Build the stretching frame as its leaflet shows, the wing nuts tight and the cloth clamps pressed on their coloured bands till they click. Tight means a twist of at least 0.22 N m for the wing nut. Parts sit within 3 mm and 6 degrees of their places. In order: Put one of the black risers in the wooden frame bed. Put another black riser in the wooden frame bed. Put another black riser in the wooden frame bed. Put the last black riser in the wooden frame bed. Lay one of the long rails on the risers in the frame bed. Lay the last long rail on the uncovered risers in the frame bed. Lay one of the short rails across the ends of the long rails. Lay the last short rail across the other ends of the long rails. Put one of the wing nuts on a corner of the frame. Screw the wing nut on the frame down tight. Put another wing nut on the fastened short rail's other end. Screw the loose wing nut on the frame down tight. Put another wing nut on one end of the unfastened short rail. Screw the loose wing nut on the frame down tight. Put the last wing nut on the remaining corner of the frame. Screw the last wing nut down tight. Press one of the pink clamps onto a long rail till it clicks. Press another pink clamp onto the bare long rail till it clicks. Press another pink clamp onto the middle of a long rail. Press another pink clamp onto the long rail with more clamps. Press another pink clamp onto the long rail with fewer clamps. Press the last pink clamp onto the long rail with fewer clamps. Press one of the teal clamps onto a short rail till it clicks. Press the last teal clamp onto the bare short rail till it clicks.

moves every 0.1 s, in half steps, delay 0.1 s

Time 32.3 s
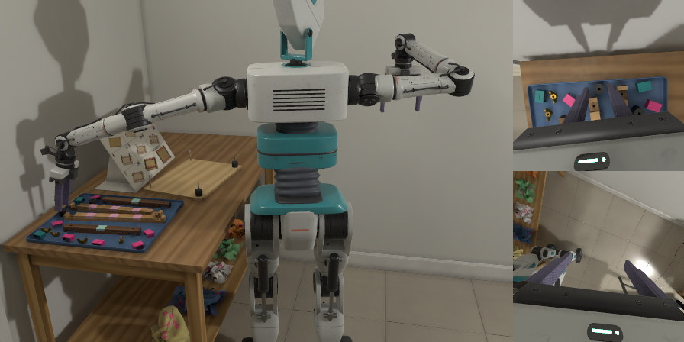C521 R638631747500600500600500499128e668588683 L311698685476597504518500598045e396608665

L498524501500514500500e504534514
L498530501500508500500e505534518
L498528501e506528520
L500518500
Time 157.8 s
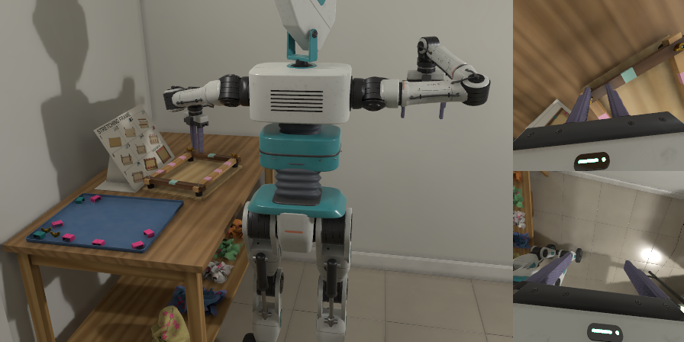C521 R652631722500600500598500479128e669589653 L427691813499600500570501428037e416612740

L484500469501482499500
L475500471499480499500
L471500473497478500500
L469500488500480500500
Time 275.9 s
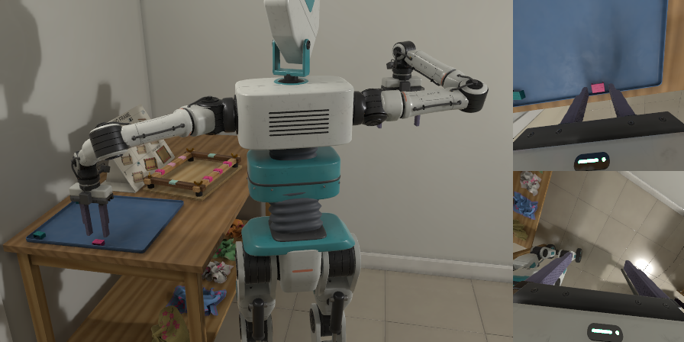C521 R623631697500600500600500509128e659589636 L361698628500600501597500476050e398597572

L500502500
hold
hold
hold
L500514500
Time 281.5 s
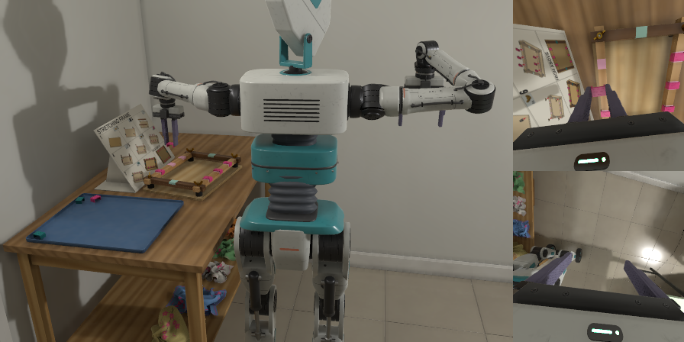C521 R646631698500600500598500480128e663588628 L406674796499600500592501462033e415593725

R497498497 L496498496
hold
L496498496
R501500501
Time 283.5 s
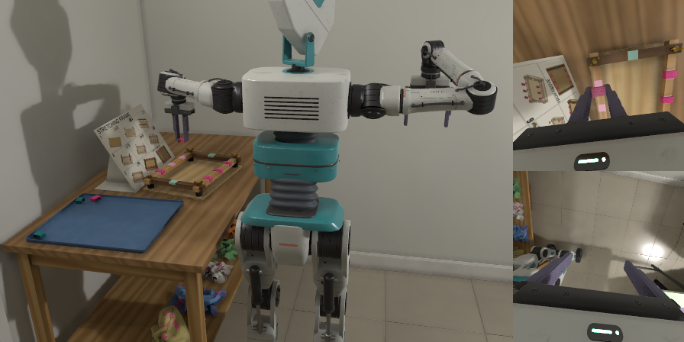C521 R648631697500600500597500477128e663589628 L410674801500600501591501460033e415593727

L496540493
L493556490
L491558492
L494552494
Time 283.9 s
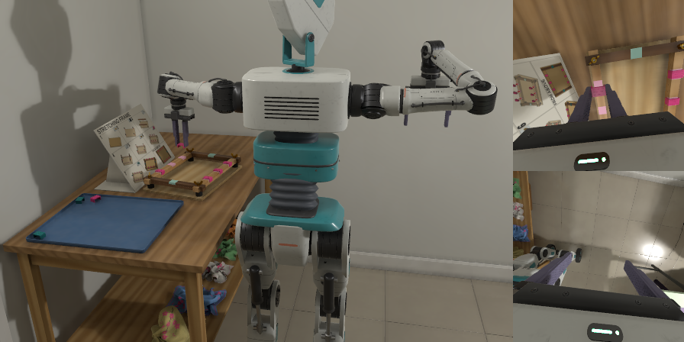C521 R648631697500600500597500477128e663589628 L409683800500600501591501460033e415597727

L497544497
L499536499
L500530500
L500526500
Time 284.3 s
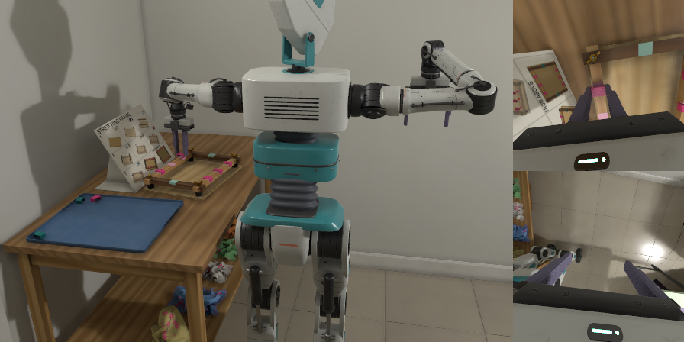C521 R648631697500600500597500477128e663589628 L409692799500600501591501460033e417601728

L500522500
L499516499
hold
hold
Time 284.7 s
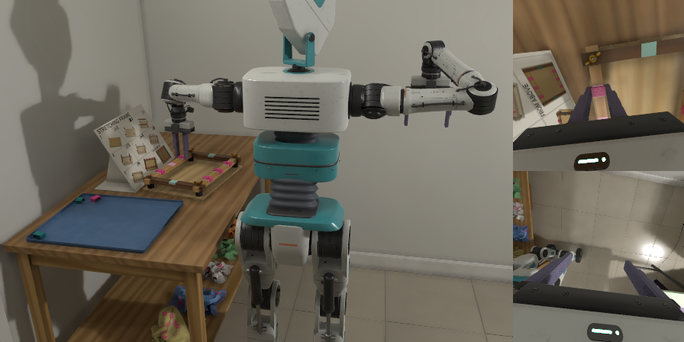C521 R648631697500600500597500477128e663589628 L409694799500600501592501460033e418602728

L497514497500500500516
hold
hold
hold
hold
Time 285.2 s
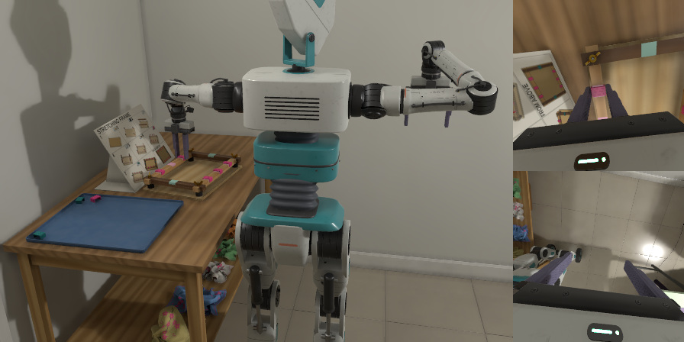C521 R648631697500600500597500477128e663589628 L409696799500600501591501460049e417603728

hold
L500486500
L500468500
L497452492500496500500e479470482
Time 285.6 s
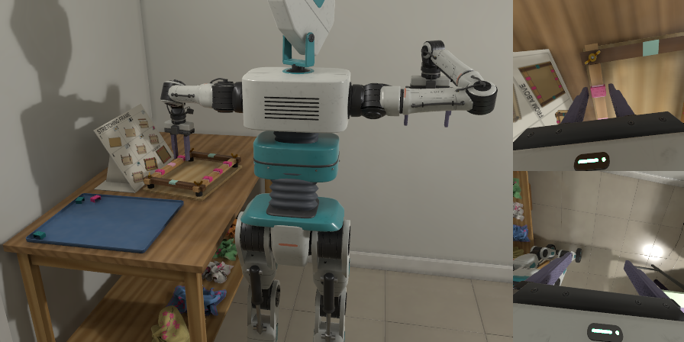C521 R648631697500600500597500477128e663589628 L408694799500600501592501460049e416601727

L490440473500492500500e463460466
L480452446500486500500
L469478418499478499500
L464496403499474499500
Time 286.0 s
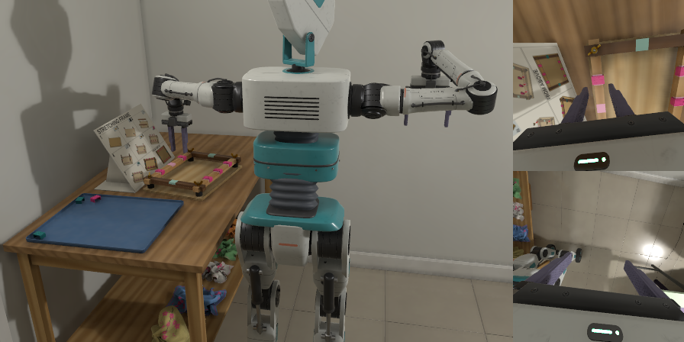C521 R648631697500600500597500477128e663589628 L406684791499600502595501467049e405595715

L463500398499472499500
L464502400499472499500
L463502401499472499500
L459502400499472499500
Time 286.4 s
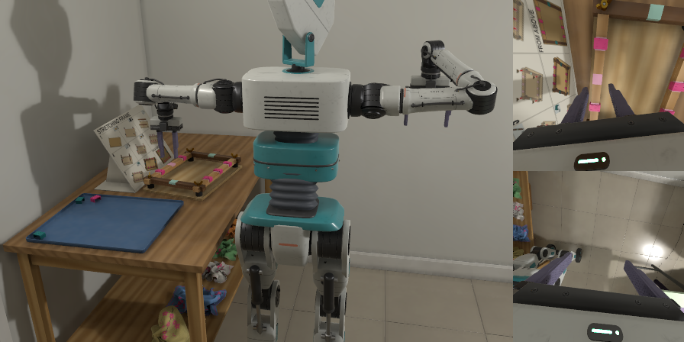C521 R648631697500600500597500477128e663589628 L397684769499600502599501488049e395595693

L456502400499472499500
L453502403499472499500e490506405
L450500405499472499500e495512408
L445502411499472499500
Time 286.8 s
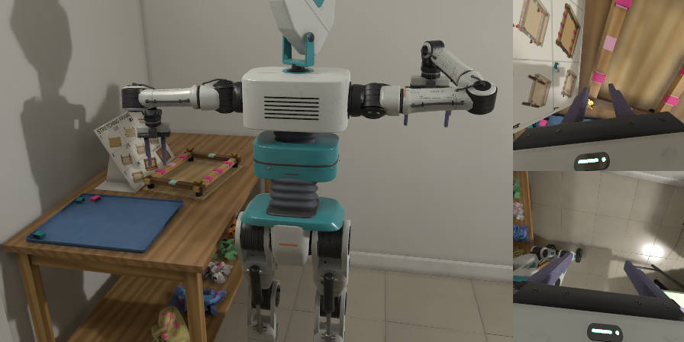C521 R648631697500600500597500477128e663588628 L387684747500600502600500510049e392596672

L437502415499472499500
L429506421499470501500
L422512428500470500500
L415520438500472500500e506508472
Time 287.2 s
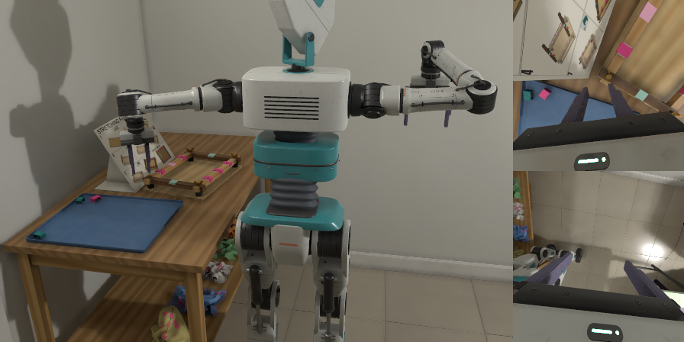C521 R648631697500600500597500477128e663588628 L373685729499600501595500531049e393596658

L409526447500474500500e501512493
L407528458500474500500e497512514
L402526468499476501500e494516534
L402524479499478501500
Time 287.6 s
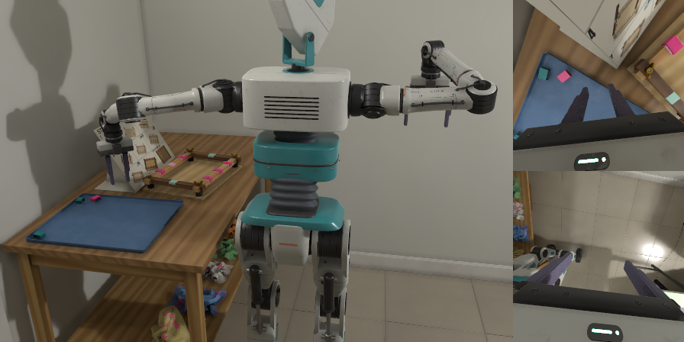C521 R648631697500600500597500477128e663589628 L353690718500600501587499550049e393599660

L408524485499480501500
L425524493500484503500
L448526499500490503500
L470520502500494503500
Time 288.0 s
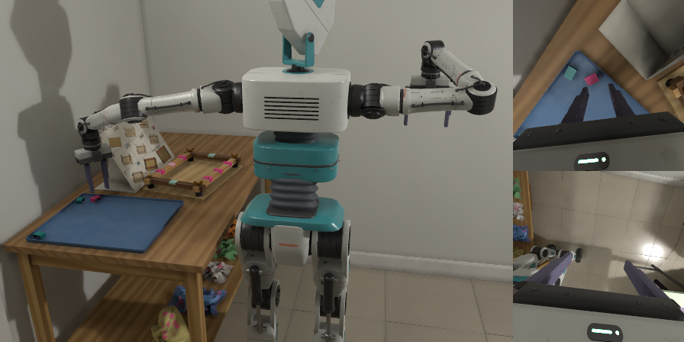C521 R648631697500600500597500477128e663589628 L336696715501600501579499561049e393603675

L486508503
hold
hold
hold
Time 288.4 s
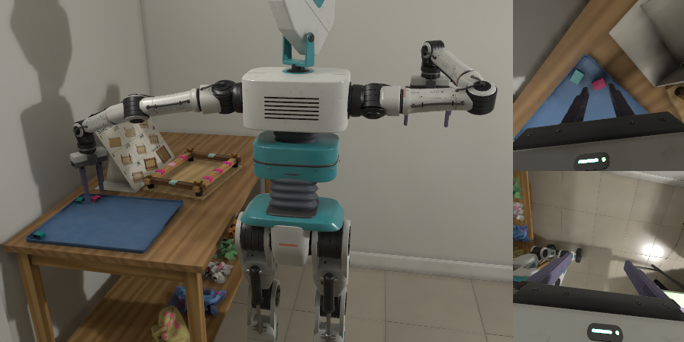C521 R648631697500600500597500477128e663589628 L333698715500600501578500563049e393603678

hold
hold
hold
L500500500500500500491
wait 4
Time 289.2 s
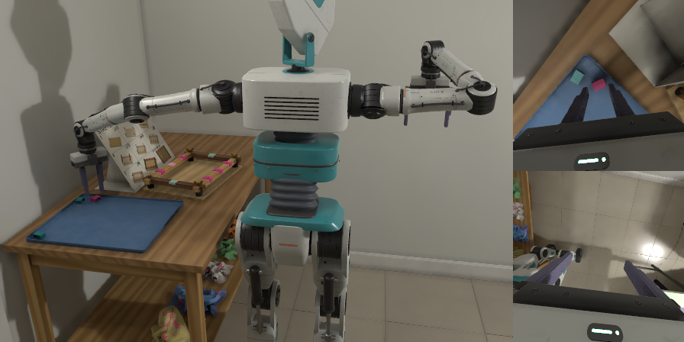C521 R648631697500600500597500477128e663589628 L333698715499600501578500563041e393603678

hold
L500500500500496500500
L500500500500490500500
L501500501500484500500
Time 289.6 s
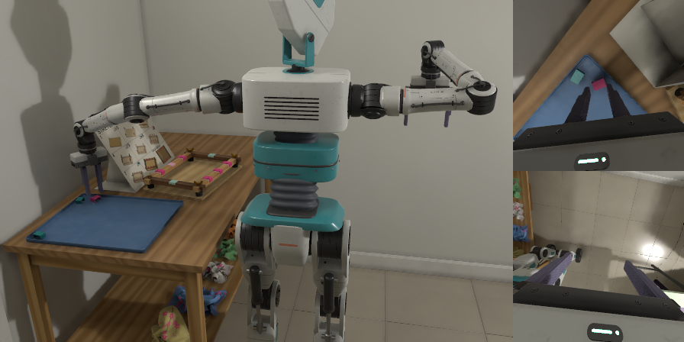C521 R648631697500600500597500477128e663589628 L333698715499600501576500565040e393603678

L503500503500480500500
L503500503500480500500
L504502501500478500500
L503506500500480500500e501512493
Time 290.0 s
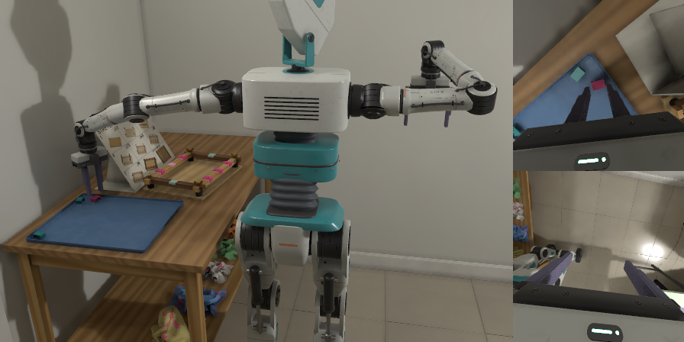C521 R648631697500600500597500477128e663589628 L334698716499600501565500576040e393603677

L500516500501486499500e506538494
L500526500501490499500e511556497
L501532501500494500500e514558503
L501530501e513548510
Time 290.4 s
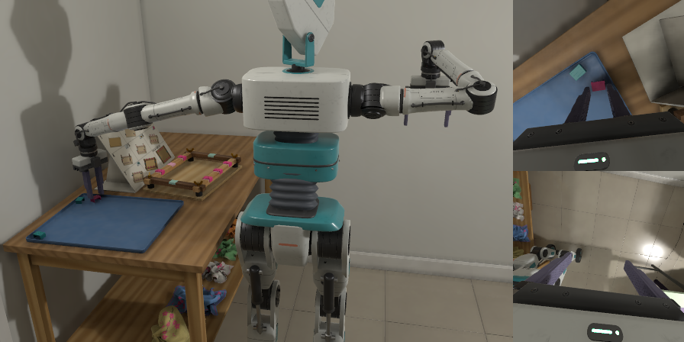C521 R648631697500600500597500477128e663588628 L334703716500600501558499582040e395613677

L501518501e507530507
Le501512501
hold
hold
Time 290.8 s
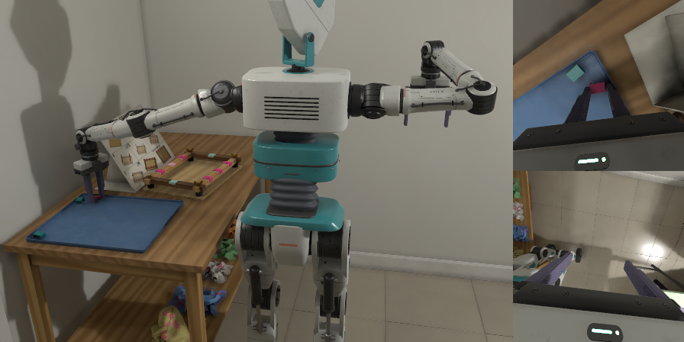C521 R648631697500600500597500477128e663589628 L334705716500600501558499581040e396617678

L500500500500500500460
hold
hold
hold
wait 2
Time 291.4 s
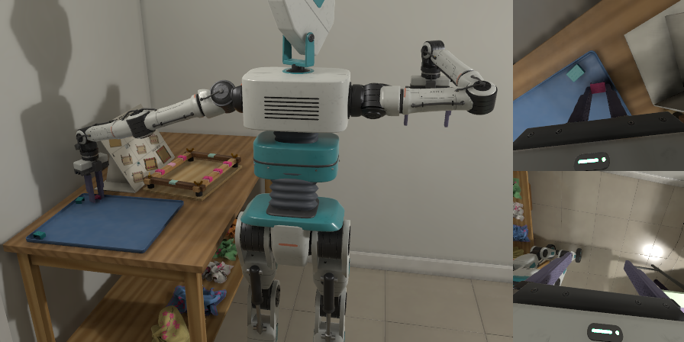C521 R648631697500600500597500477128e663589628 L334705716500600501558499581033e396617678

L499496501
L500480500
L503460500
L520450494500504500500
L538446493500510500500
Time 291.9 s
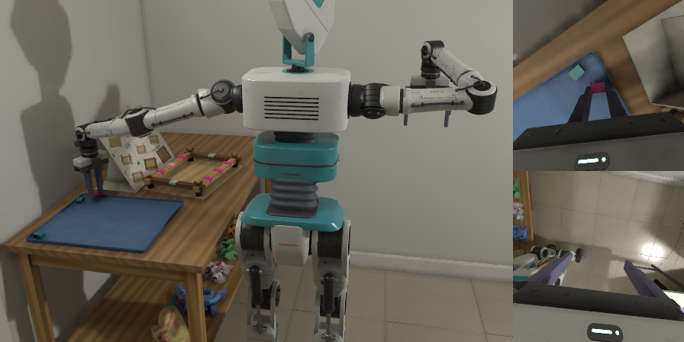C521 R648631697500600500597500477128e663589628 L335699716499600501558499581033e395614671

L562456488499518499500
L586472487499524499500e514510415
L600482490501528499500
L606484495500530497500
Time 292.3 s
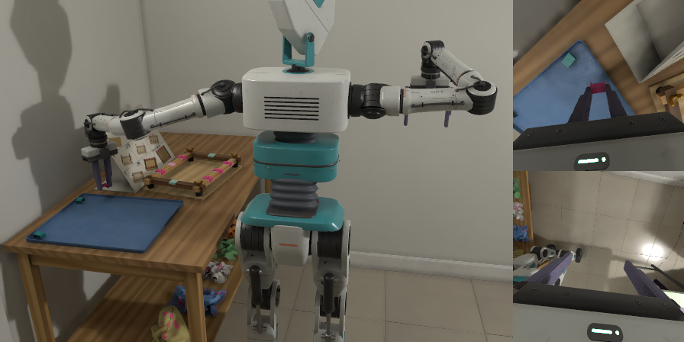C521 R648631697500600500597500477128e663589628 L349691714498600501569501572033e397614652

L607484502500534497500
L605484511500536497500e513502467
L599484519500536497500e507502484
L593484528500536497500e500498500
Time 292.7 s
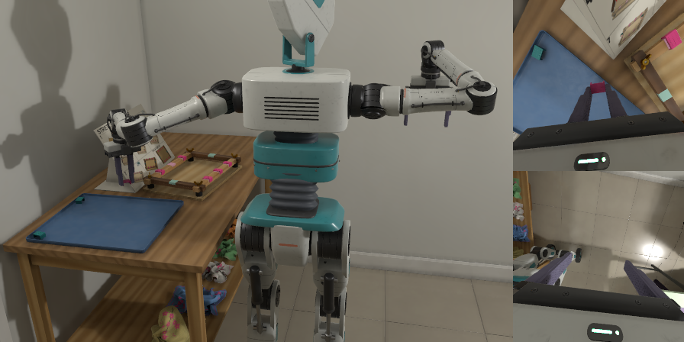C521 R648631697500600500597500477128e663589628 L372687715498600501585501552033e400613644

L585484536497538497500e493496516
L577484548499538499500
L567488558500536497500
L558494563500536497500
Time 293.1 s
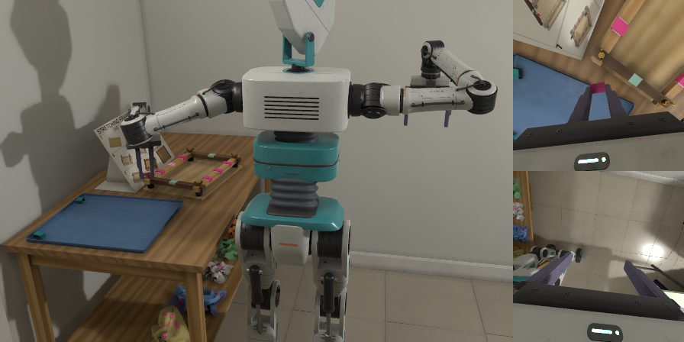C521 R648631697500600500597500477128e663588628 L389683724499600501596501527033e397611650

L548498573500536500500e480488571
L540498582500536500500e482484581
L531498590501536499500e485472592
L522498598501536499500
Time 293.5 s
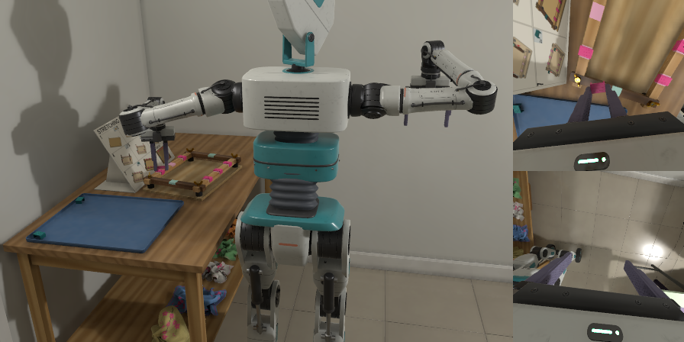C521 R648631697500600500597500477128e663588628 L399682740499600500600501499033e393607668

L513496603501534501500
L506498605501534501500
L500498602503530500500
L496498595503526500500e524464595
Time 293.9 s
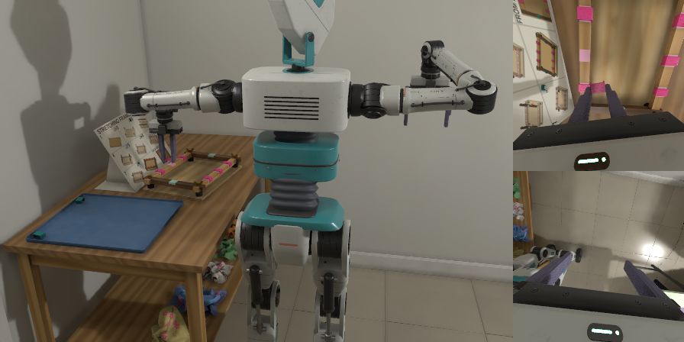C521 R648631697500600500597500477128e663588628 L402682763500600500596500473033e395595693

Re501508504 L495500576501520501500e526480576
L495500557501514501500
L496500533503508500500
hold
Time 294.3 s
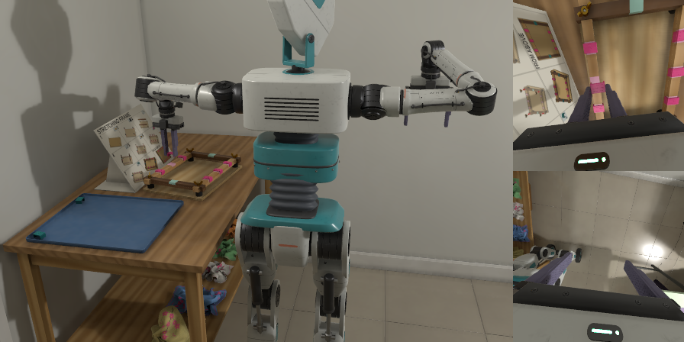C521 R648631697500600500597500477128e663589628 L401682778500600501592501461033e400592706

hold
L499500499500500500500
L500500500
hold
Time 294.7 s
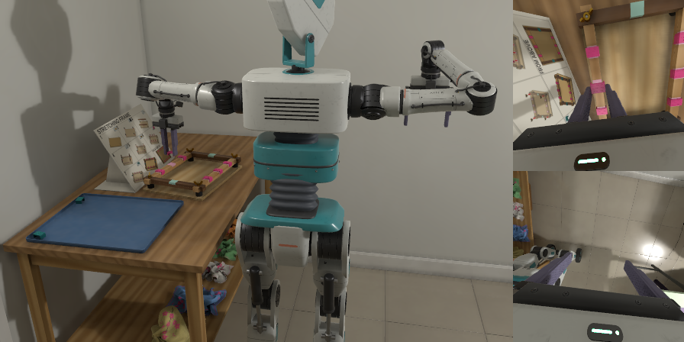C521 R648631697500600500597500477128e663589628 L400682778500600502592501460033e400592706

hold
L494518494
L490536490
L491542492
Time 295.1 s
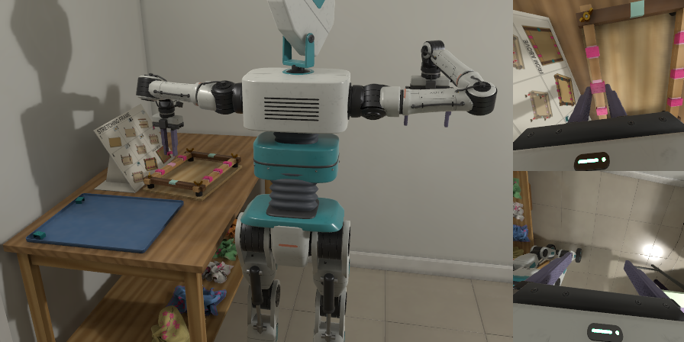C521 R648631697500600500597500477128e663589628 L400685777500600501592501460033e400593706

L496538496
L499532499
L500528500
L500526500
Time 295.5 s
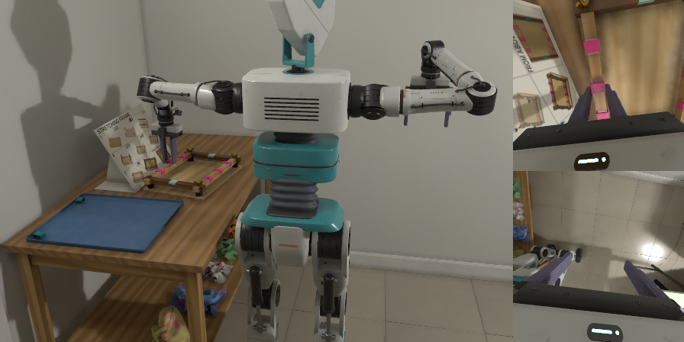C521 R648631697500600500597500477128e663589628 L399692777500600501592501460033e401594708

L500522500
L500514500
hold
hold
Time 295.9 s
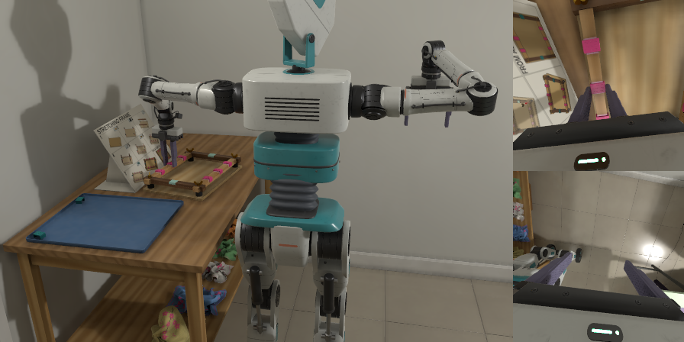C521 R648631697500600500597500477128e663589628 L399695777500600501592501460033e401594709

L497514500500500500517
hold
hold
hold
hold
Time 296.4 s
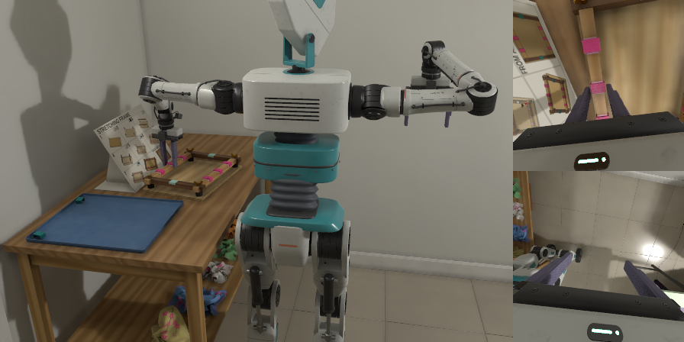C521 R648631697500600500597500477128e663589628 L399696777500600501592500460050e402595709

hold
L501486501503500500500
L501468501508500497500
L497450492511496494500
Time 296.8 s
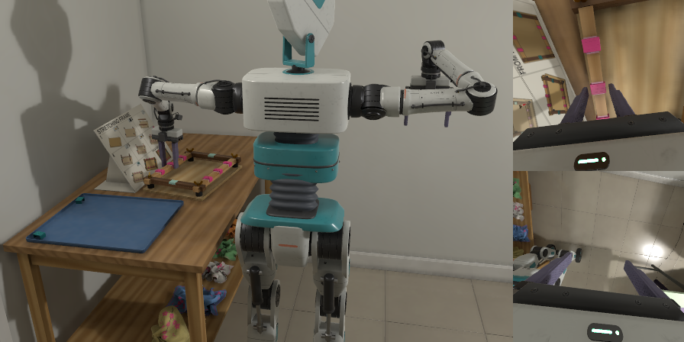C521 R648631697500600500597500477128e663589628 L399694777500600503592501460050e400594706

L490440479514490494500
L481452465514480494500
L473478451514472494500e473512408
L469498441513468496500
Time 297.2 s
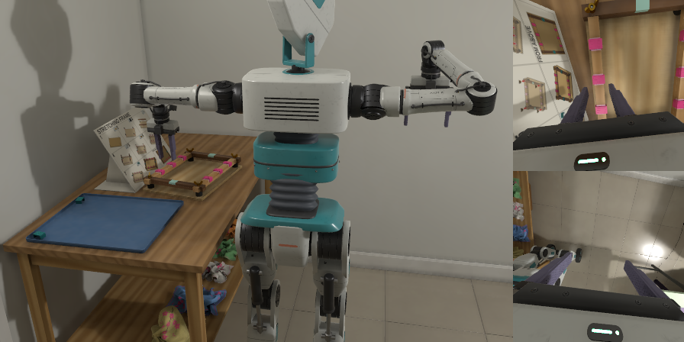C521 R648631697500600500597500477128e663589628 L396684771503599514595501470050e394597687

L469502438513466496500
L470500439511466497500
L469500441508466497500
L467502439504466499500
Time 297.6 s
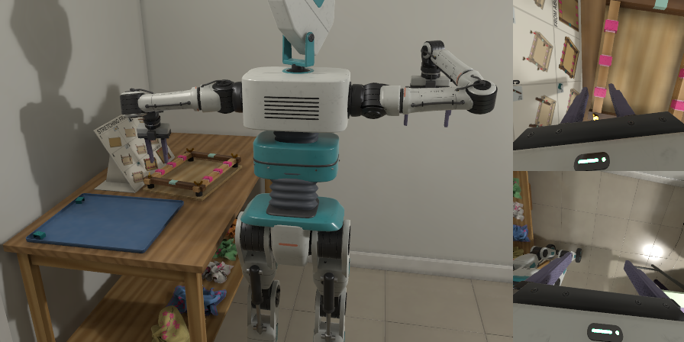C521 R648631697500600500597500477128e663588628 L389684758500597523600501496050e392599668

L467502439501466499500e507510439
L469502441500466500500e510512442
L467500442500466500500
L466502444500466500500
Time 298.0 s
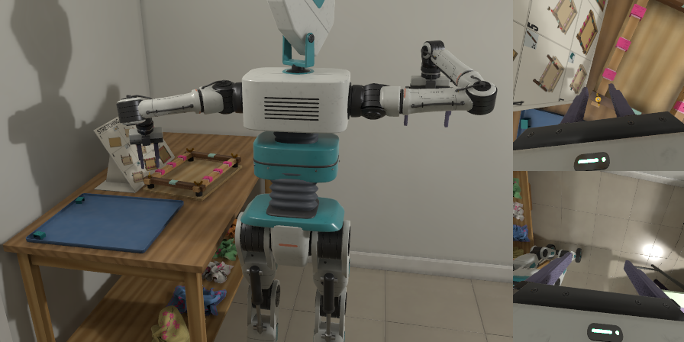C521 R648631697500600500597500477128e663588628 L382684745495597525598500522050e395601654

L464502445499466499500
L463502446499466499500
L462502448500466500500e513506465
L460506452500466500500
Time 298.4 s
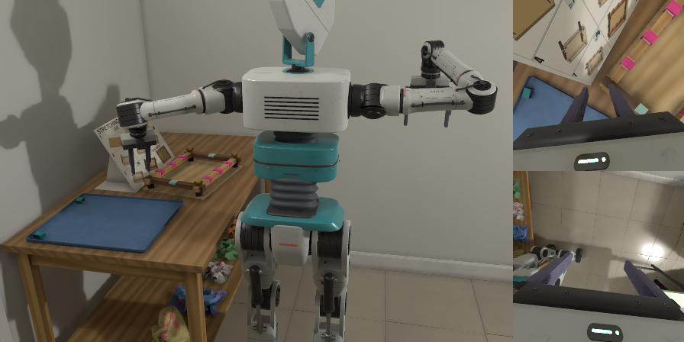C521 R648631697500600500597500477128e663588628 L374684733489597522589500546050e397601645

L459510453500466500500
L453512456499466501500
L452514461500466500500
L450514465500466500500
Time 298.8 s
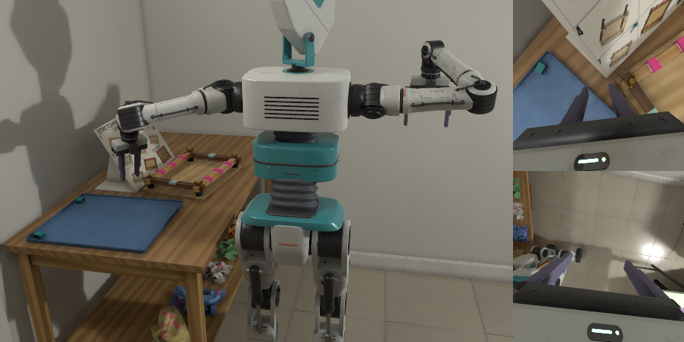C521 R648631697500600500597500477128e663588628 L364686723483597519574500567050e399601641

L446514466500466500500e501508499
L443512472500466500500e499514507
L441512475500466500500
L438512480500466500500
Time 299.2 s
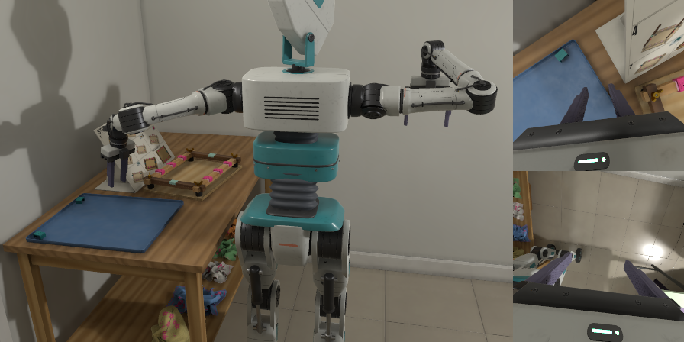C521 R648631697500600500597500477128e663588628 L352689716480597514554499584050e399603643

L433514485499466501500
L429514492499466501500
L425514496500466500500
L422512499500466500500
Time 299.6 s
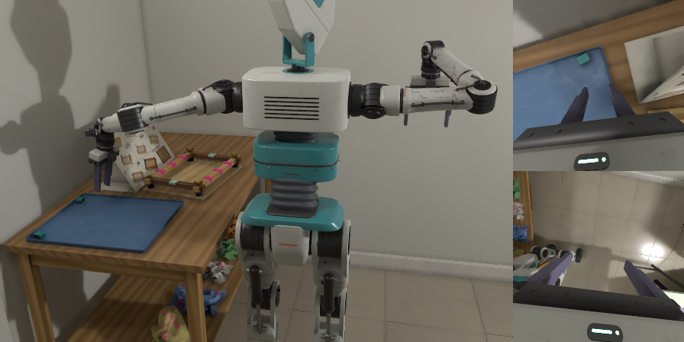C521 R648631697500600500597500477128e663588628 L337692713477597508530499595050e395604652

L422512505500468500500
L435516509500474500500
L452524509500482503500
L472520506500490503500
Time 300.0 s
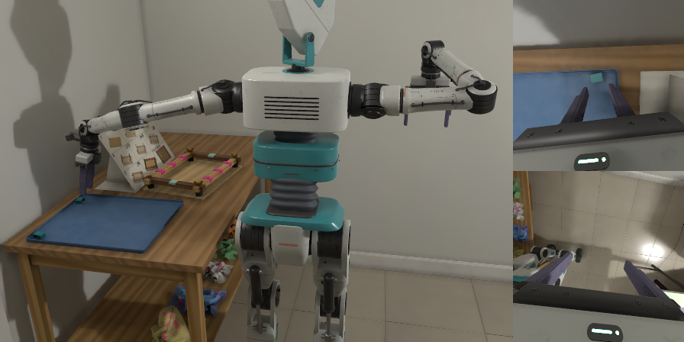C521 R648631697500600500597500477128e663588628 L322696714477597503509499600050e393607669

L489508503
L496502501
hold
hold
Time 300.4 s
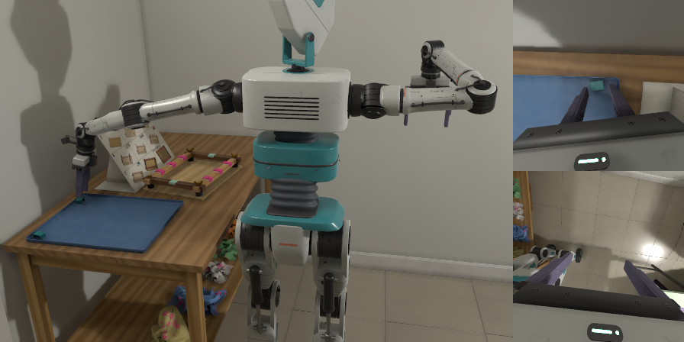C521 R648631697500600500597500477128e663588628 L320698715476597502506499600050e393607672

hold
hold
L497516497
L496532496e506528511
L496532499e509538511
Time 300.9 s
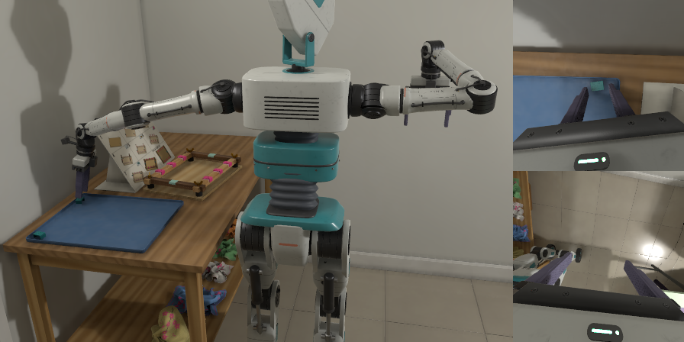C521 R648631697500600500597500477128e663588628 L319700714476597502506499600050e394610673

L499528499e509536511
L500516500e506520506
hold
L500500500
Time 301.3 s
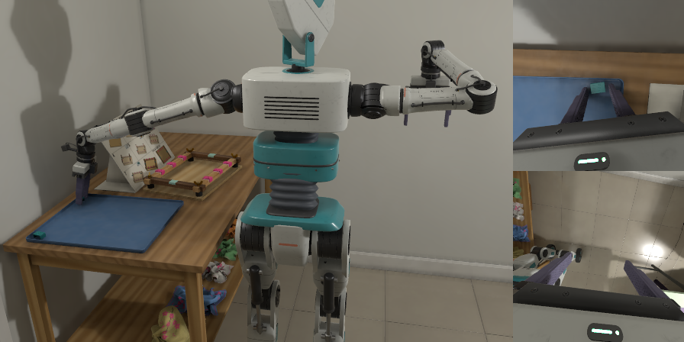C521 R648631697500600500597500477128e663589628 L319705714476597502506499600050e395615674

hold
L500500500500500500460
L500500500500500500460
L500500500500500500460
